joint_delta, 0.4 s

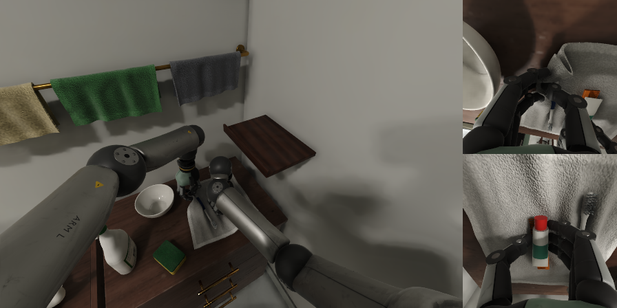R joints 30 -5 -37 75 48 -106 -127, 577 -40 23, 3 -1 -100, -42 91 -2, 22, tips 0 -20 144, 23 19 146, 0 20 146, -23 20 146. L joints 85 -7 -130 33 -71 29 -114, 641 100 38, -10 10 -99, 35 -93 -13, 2, tips 0 10 144, 23 6 143, 0 -10 148, -23 2 144. Torso joints 773. Base. Head -8 42. Camera 139 -12 706, 73 -10 -67, -14 -99 0

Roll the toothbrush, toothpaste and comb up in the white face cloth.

R501496492497503499514497t500501500i500499500m500500500r500499500 L500500500500500500500498t500488494i500501499m500511495r500501499 B500500500
